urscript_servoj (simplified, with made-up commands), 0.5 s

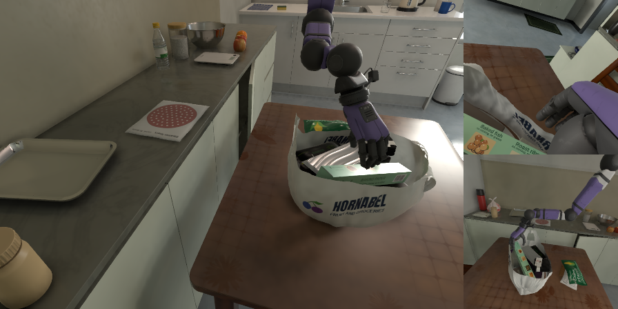R joints -2 18 76 -55 -59 21, 496 175 54, -14 6 -99, 77 64 -7, 60, tips 15 10 122, 21 85 123, 4 85 123, -12 86 120, -28 86 105. Torso joints 480. Base. Camera 1101 11 455, -76 -24 -61, -29 96 -2
servoj([-0.0340, 0.3215, 1.3249, -0.9520, -1.0312, 0.3617])
rq_move(92)
set_thumb([0.015, 0.010, 0.122])
set_index([0.021, 0.085, 0.123])
set_middle([0.004, 0.085, 0.123])
set_ring([-0.012, 0.086, 0.120])
set_little([-0.028, 0.086, 0.105])
set_torso([0.480])
set_base([0.000, 0.000, 0.0000])

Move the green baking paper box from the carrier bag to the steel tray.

servoj([-0.0299, 0.3016, 1.2524, -0.8469, -0.9643, 0.2328])
rq_move(91)
set_middle([0.004, 0.086, 0.123])
